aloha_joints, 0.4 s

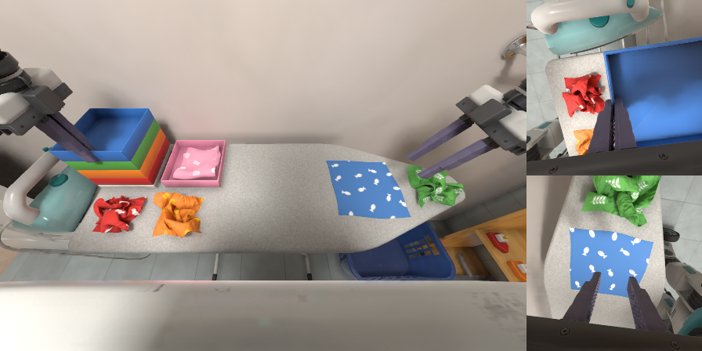R joints 111 80 -107 99 -67 88 -72, 410 -382 1010, 0 34 -94, -100 0 0, 45. L joints 112 74 -102 102 -82 98 -61, 418 407 1032, -1 0 -100, 100 0 -1, 3. Torso joints 385. Base. Head 0 55. Camera 142 0 1343, 57 0 -82, 0 -100 0
[1.957, 1.283, -1.775, 1.789, -1.425, 1.715, -1.065, 0.02, 1.946, 1.397, -1.861, 1.720, -1.167, 1.531, -1.252, 0.35, 0.385, 0.000, 0.000, 0.000, 0.001, 0.959]

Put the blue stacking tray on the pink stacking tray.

[1.984, 1.267, -1.748, 1.779, -1.411, 1.762, -1.055, 0.00, 1.946, 1.397, -1.861, 1.720, -1.167, 1.531, -1.252, 0.35, 0.385, 0.000, 0.000, 0.000, -0.001, 0.958]
